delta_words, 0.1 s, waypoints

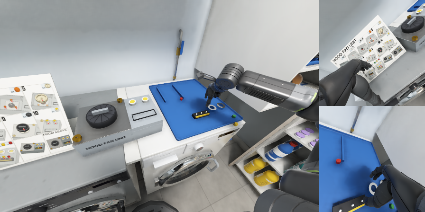R 288 365 466, -1 100 0, 35 0 94, 59, tips 15 10 125, 24 84 125, 6 84 126, -9 40 66, -21 39 60. L -489 242 25, 0 100 0, 25 0 -97, 96, tips 15 12 123, 21 -106 124, 4 -106 125, -13 -107 122, -28 -104 102. Base. Head -20 35. Camera 446, 3 67 74, 100 -5 0

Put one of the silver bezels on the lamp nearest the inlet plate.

R right 51 down 19 away 11 tipaway 1 ccw 3 open 1t500500500i500500500m500500500r500500500l500500500 L right 0 tipaway 0 B500500500 E503500
